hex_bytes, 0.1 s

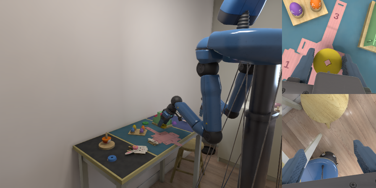R 622 521 1589, -5 99 14, 92 -1 39, 94. L 159 468 1203, -37 86 36, 70 0 72, 57. Base. Camera 554, 0 20 98, 100 0 0

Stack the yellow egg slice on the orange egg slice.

8008008008008008000008766E38077C67FF84E6E6800800800
